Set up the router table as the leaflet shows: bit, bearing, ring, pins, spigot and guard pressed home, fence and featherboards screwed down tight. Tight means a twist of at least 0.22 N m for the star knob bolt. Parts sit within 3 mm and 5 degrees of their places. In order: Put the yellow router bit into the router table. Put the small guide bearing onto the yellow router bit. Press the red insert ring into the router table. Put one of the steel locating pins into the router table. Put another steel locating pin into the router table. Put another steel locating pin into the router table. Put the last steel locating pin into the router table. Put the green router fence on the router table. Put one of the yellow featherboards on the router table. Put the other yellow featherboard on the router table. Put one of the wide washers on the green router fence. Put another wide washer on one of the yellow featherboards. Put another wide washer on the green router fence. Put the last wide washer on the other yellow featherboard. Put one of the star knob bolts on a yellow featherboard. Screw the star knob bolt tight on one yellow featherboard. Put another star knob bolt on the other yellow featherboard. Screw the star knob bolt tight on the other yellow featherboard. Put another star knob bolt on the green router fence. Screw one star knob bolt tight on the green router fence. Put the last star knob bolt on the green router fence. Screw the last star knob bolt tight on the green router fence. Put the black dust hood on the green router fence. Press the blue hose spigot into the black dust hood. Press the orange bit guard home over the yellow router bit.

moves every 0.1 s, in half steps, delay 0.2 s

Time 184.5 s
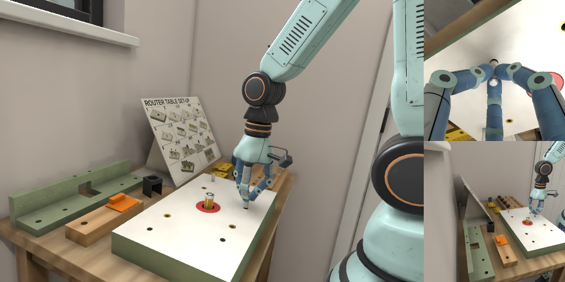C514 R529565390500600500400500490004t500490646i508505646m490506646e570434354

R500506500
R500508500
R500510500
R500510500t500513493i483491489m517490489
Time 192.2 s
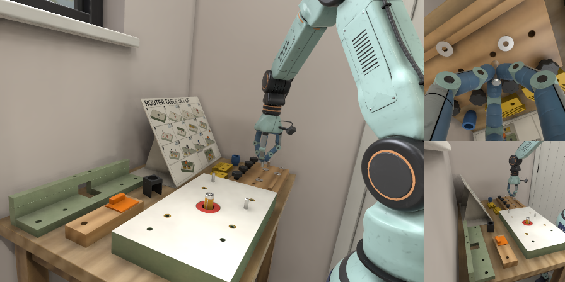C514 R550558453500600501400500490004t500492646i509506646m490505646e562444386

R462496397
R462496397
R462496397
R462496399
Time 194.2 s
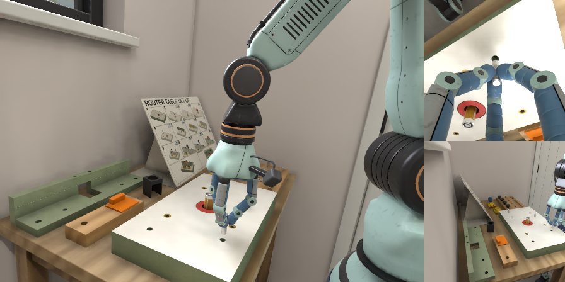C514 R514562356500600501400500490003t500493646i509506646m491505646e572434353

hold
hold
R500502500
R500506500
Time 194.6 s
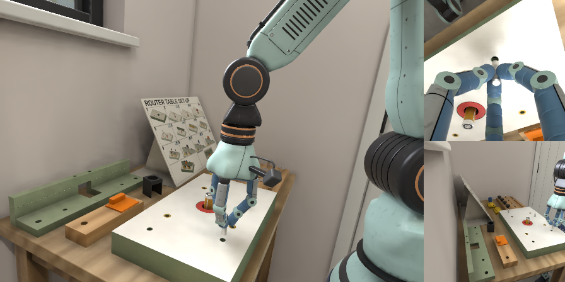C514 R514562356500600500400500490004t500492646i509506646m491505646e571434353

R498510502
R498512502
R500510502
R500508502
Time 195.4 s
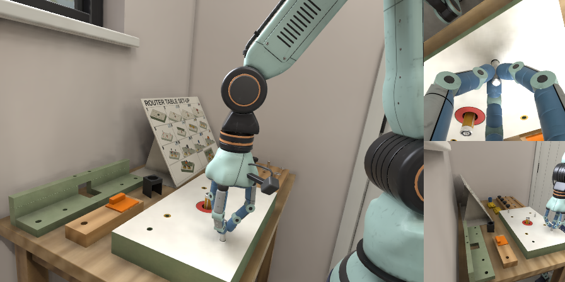C514 R514565357500600500400500490004t500492646i509506646m491505646e568434353

R502508500
R502510500
R500510500t500515492i482490488m520489487
R500510500t500517490i480488486m522488485
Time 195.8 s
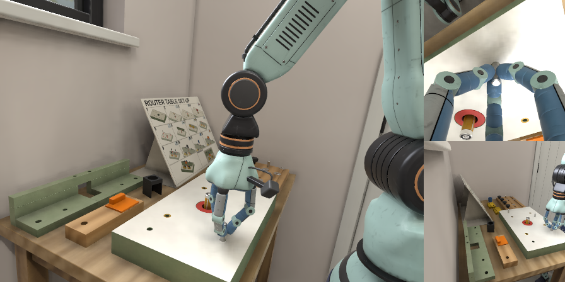C514 R514567357500600500400500490004t500492646i509506646m491505646e567435353

R500510500t499518489i478487484m524487483
R500512500
R500514500
R500516500
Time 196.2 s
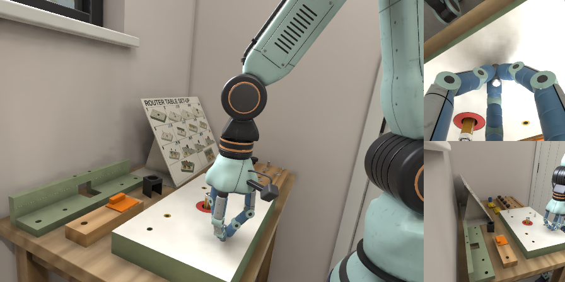C514 R514568357500600500400500490003t500492646i509506645m491505646e565435353

R500518500
R500516500
R500518500
R500520500
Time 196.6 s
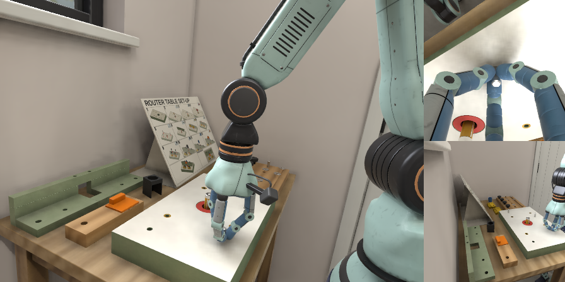C514 R514569357500600500400500490003t500493646i509506645m491505646e564435354

R500500500
hold
hold
hold
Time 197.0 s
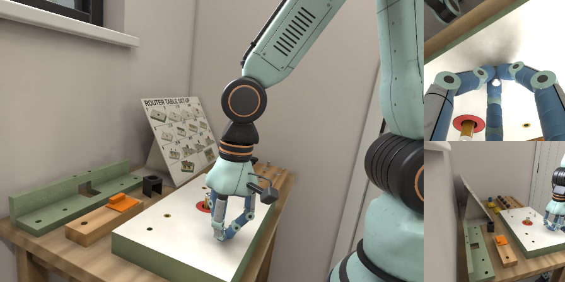C514 R514569357500600500400500490003t500492646i509506645m491505646e564435354

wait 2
R500502500t500512494i486492492m515492491
R500500500t500502499i497498499m503498499
R500498500t500498500i501501500m499501500
R500492500t500496500i503502500m497502500
R500470502t500491499i507504499m494504499
R502446504t500487500i511506500m490506500
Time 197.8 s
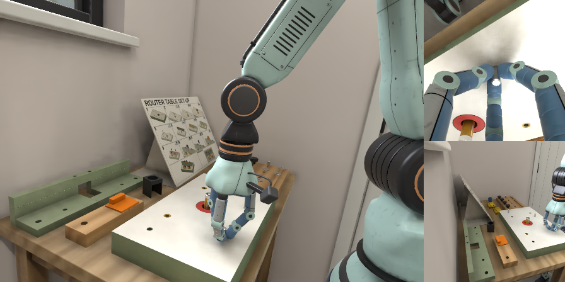C514 R514569357500600500400500490007t500490647i511507646m489506647e564435353

R505420510t500490500i508504500m493504500
R508404521i503501501
R515406541t500499500
R523420560
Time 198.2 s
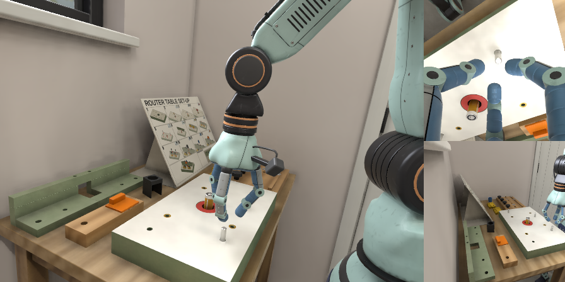C514 R515555358500600500400500490028t500478646i520512646m481511646e576433352

R531450582
R536480595
R538502603
R538514603
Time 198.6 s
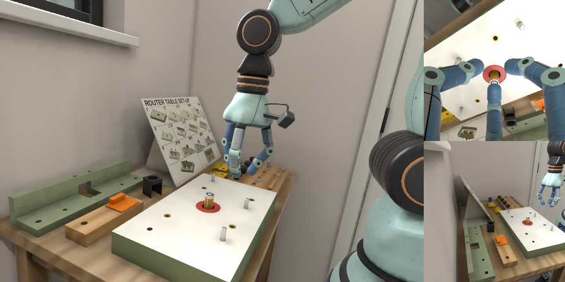C514 R521541373500600499400499490028t500478646i519511646m481511646e589432346

R538518605
R538520605504500500500
R540520605
R540520603
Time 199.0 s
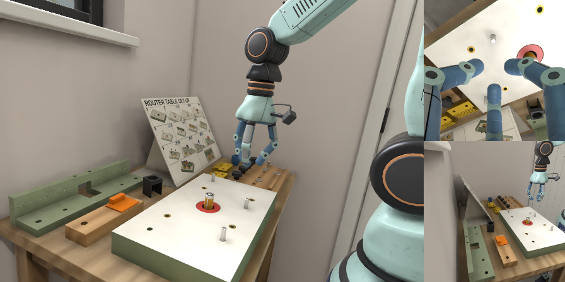C514 R529543395500600499400499490028t500478646i519511646m481511646e581432344

R540520603
R538520605
R540520605
R540520605
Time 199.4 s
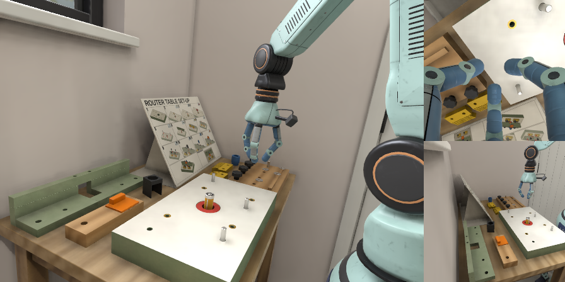C514 R538547417499600499400499490028t500478646i519511646m481511646e571434353

R540522605
R540522603
R540520603
R540520605
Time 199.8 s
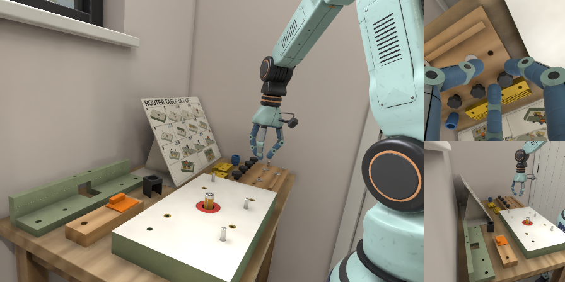C514 R546551440499600499400499490028t500478646i519511646m481511646e565438369

R540522605
R538522603
R538522603
R540522601
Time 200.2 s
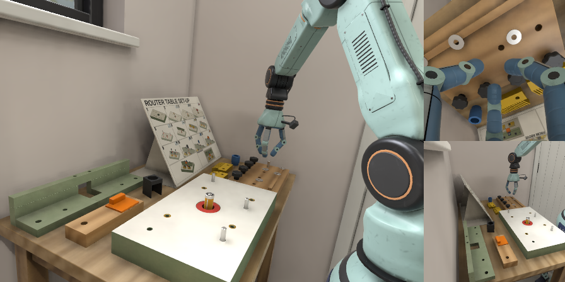C514 R555555462499600499400499490028t500478646i519511646m481511646e564445388

R537526593
R533528582
R523528558
R513526535
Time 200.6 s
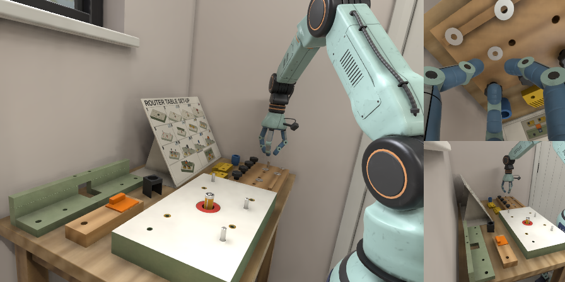C514 R563560483500600499400499490028t500478646i519511646m481511646e566455405

R505516514
hold
hold
hold
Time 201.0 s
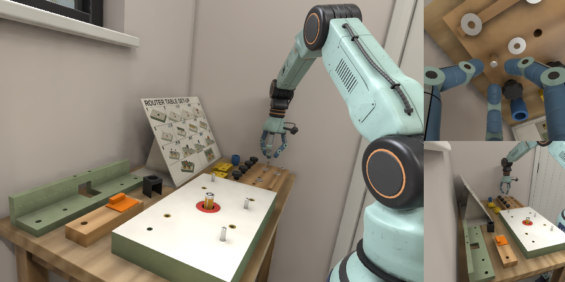C514 R565564489500600499400500490028t500478646i519511646m481511646e568461413

R500520502
R500540502
R500544502
R500534500
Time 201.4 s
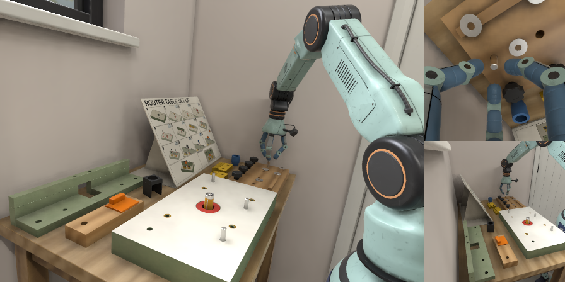C514 R565567490500600500400500490028t500478646i519511646m481511646e568462413

R500518498
R500506500
hold
hold
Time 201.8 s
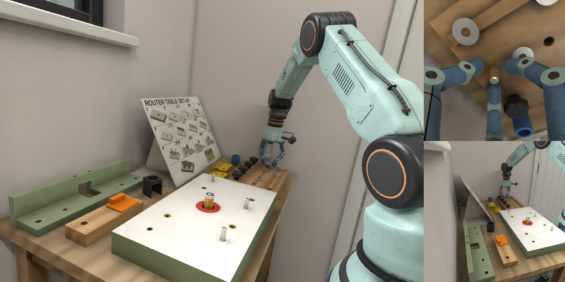C514 R565573490500600500400500490028t500478646i519511646m481511646e567465416

Rt500505500i496498500m504498500
hold
Ri496498500
Rt500505500i496498500m504498500
Ri496498500m504498500
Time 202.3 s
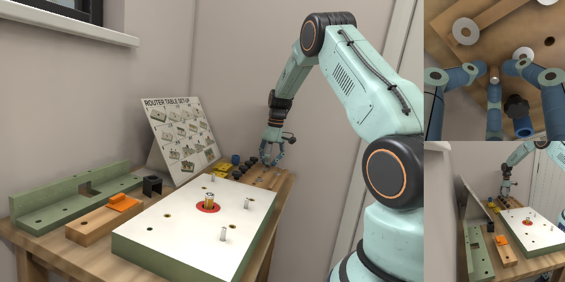C514 R565573490500600500400500490021t500482646i516509646m484510646e567465416

Rt500505500i496498500m504498500
Rt500505500i496497500m504497500
Rt500505500i496497500m504497500
Rt500505500i496497500m504497500
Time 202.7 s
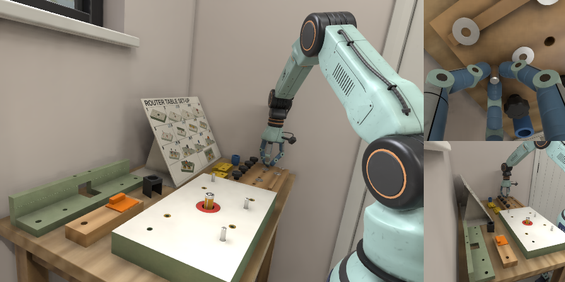C514 R565573490500600500400500490011t500487646i512507647m488507646e567465416

Rt500499500i500500499m505497500
Rt500507496i491495494m509495495
Rt500514492i482490488m517490488
R500498500t500515492i481490488
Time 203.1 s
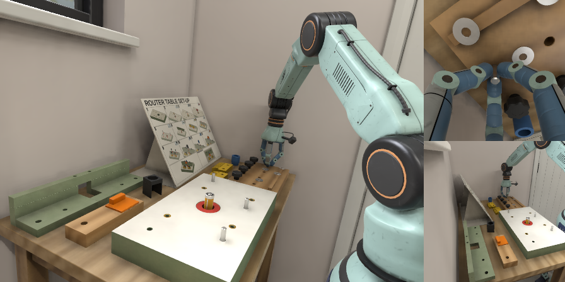C514 R565573490500600500400500490007t500489647i511506647m490505648e567465416

R500482500i483490489
R498466496m515492490
R486454477t500513493
R472450454
